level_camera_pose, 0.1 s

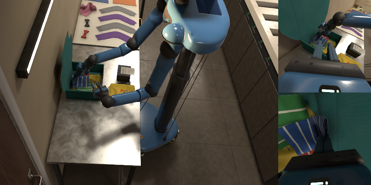R -288 1552 1322, -58 81 -3, -81 -59 -5, 7. L -118 1379 1104, -44 34 83, 88 0 47, 20. Base. Camera 1653, 10 79 61, 99 -13 0
R428888580442581497419441495007 L471845526456534583588500547020 B500500500

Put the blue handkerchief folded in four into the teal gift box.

R431889581442581496419441494004
